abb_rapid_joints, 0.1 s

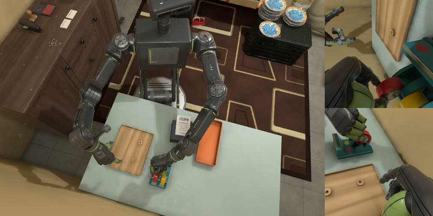R joints 72 33 -31 63 70 -98 -2, 593 -256 130, -28 20 -94, 88 45 -16, 59, tips 15 -4 125, 15 97 125, 6 44 74, -10 41 66, -22 39 59. L joints 94 7 -104 46 -39 33 65, 707 -63 96, 76 -22 -62, 33 94 6, 6, tips 15 -32 124, 15 -61 125, 7 -45 63, -10 -43 56, -22 -42 51. Torso joints 308. Base. Camera 750 -68 1065, -38 5 -93, 5 100 4
T_ROB_R: MoveAbsJ [71.8,32.7,-30.9,63.4,70.3,-97.6,-2.2], vmax, fine, tool0;
T_ROB_R: g_MoveTo 59.2;
T_ROB_R: Set_thumb [14.6,-3.7,124.8];
T_ROB_R: Set_index [15.3,97.4,125.0];
T_ROB_R: Set_middle [6.4,43.6,74.2];
T_ROB_R: Set_ring [-10.2,40.6,66.1];
T_ROB_R: Set_little [-21.6,39.2,59.4];
T_ROB_L: MoveAbsJ [93.8,7.2,-104.1,46.1,-38.8,32.9,65.3], vmax, fine, tool0;
T_ROB_L: g_MoveTo 6.1;
T_ROB_L: Set_thumb [15.2,-32.1,124.1];
T_ROB_L: Set_index [15.4,-61.4,125.0];
T_ROB_L: Set_middle [6.9,-44.9,62.6];
T_ROB_L: Set_ring [-10.4,-43.3,55.7];
T_ROB_L: Set_little [-22.2,-42.1,50.6];
Set_torso [308.2];
Set_base [0.0,0.0,0.0];

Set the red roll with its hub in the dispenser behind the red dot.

T_ROB_R: Set_thumb [14.3,-3.7,124.2];
T_ROB_R: Set_index [15.3,97.5,125.0];
T_ROB_R: Set_middle [6.4,43.6,74.3];
T_ROB_R: Set_ring [-10.2,40.6,65.4];
T_ROB_R: Set_little [-21.6,39.4,59.5];
T_ROB_L: MoveAbsJ [93.0,7.2,-103.9,46.0,-38.9,32.6,64.6], vmax, fine, tool0;
T_ROB_L: g_MoveTo 0.0;
T_ROB_L: Set_thumb [16.2,-41.7,121.2];
T_ROB_L: Set_index [16.4,-52.1,122.0];
T_ROB_L: Set_middle [6.8,-44.9,62.6];
T_ROB_L: Set_ring [-10.8,-42.8,55.5];
T_ROB_L: Set_little [-21.8,-42.1,50.5];
Set_base [-0.2,-0.1,0.0];
